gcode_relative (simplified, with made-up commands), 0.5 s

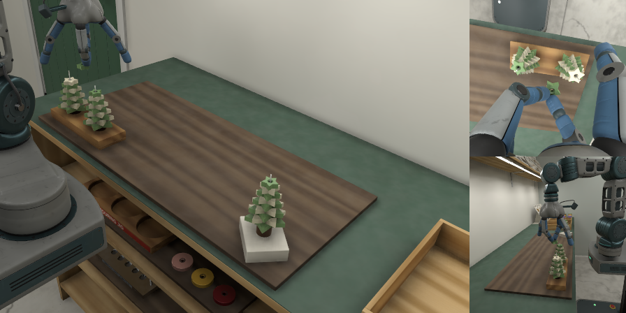R 367 272 203, 0 -1 -100, 59 81 -1, 0, tips 0 -9 157, 98 0 156, 0 10 157, -98 0 156. Base. Camera -202 -710 639, 64 54 -54, 67 -74 6

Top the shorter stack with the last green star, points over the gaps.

G91 G1 X-13.6 Y46.5 Z-12.0 A-0.1 B0.0 C-0.4 S0.0
